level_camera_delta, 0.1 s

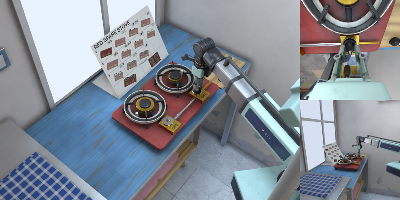R 225 1126 1077, 0 100 0, 63 0 78, 26. Base. Camera 1241, 0 75 66, 100 0 0

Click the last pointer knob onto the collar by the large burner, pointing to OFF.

R500495501499499500500 B500500500
